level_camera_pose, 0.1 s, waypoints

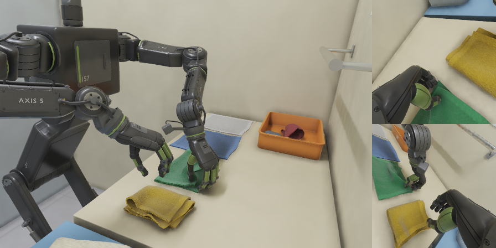R -65 336 586, 17 98 3, 97 -18 19, 24, tips 15 27 124, 21 66 125, 4 67 125, -12 67 122, -27 69 110. L 56 450 722, -15 98 15, -71 -21 67, 28, tips 15 -25 124, 21 -68 125, 4 -68 125, -12 -68 122, -28 -69 110. Base. Camera 1293, 2 34 94, 100 -5 0
R484584397517598503597482519024t500500500i500500500m500500500r500500500l500500500 L514612430485598515429479567028t500500500i500500500m500500500r500500500l500500500 B500500500

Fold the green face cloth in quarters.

R484584397517598503597482519025m500501500 L514613430485598515429479567028i500499500r499499500l500499500 B500501500
